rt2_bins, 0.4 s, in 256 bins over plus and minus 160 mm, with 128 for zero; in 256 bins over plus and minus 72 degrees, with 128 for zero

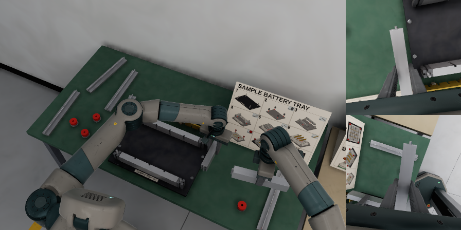R 513 -348 309, 0 0 -100, -99 -16 0, 28. L 662 -118 104, 0 0 -100, 3 100 0, 28. Base. Camera -84 -341 1455, 51 28 -81, 45 -89 -3

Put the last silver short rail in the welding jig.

0 147 202 88 128 127 171 218 141 199 156 127 128 121 219 128 128 128
